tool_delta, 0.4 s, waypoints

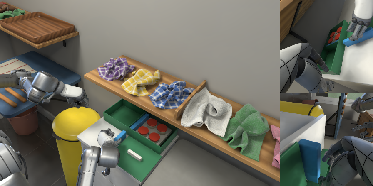R -65 833 728, 49 50 72, -83 0 56, 38, tips 14 23 134, 25 78 135, 7 78 135, -11 43 71. L -247 749 857, 19 94 27, -98 20 -4, 14, tips 15 -29 134, 16 -72 136, 7 -47 80, -11 -43 71. Base. Camera 1637, 4 60 80, 100 -7 0

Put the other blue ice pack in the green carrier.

R515500508500500500490t501508499i500495499m500495499r500500498 L500500500500500500501t499500500i501500500m500500500r500500500
